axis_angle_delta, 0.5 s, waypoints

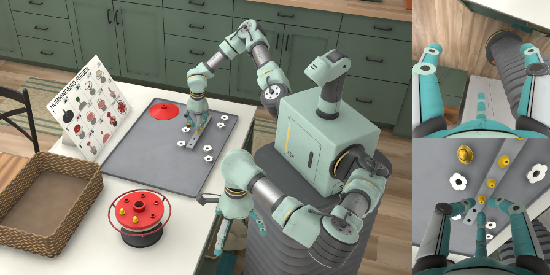R 146 -624 66, 0 0 -100, -63 77 0, 26, tips 0 -21 147, 18 10 147, -19 11 147. L 429 142 324, 0 0 -100, 0 -100 0, 142, tips 0 82 147, 71 -41 147, -71 -41 147. Base. Camera 921 884 1362, -37 -68 -63, -88 47 1

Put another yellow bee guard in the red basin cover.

right position: 0.0 0.1 -2.9; thumb: 0.0 0.0 0.0; index: 0.1 0.1 0.0; middle: 0.0 0.0 0.0
left position: 0.0 0.0 0.0
base: 0.0 0.0 0.0
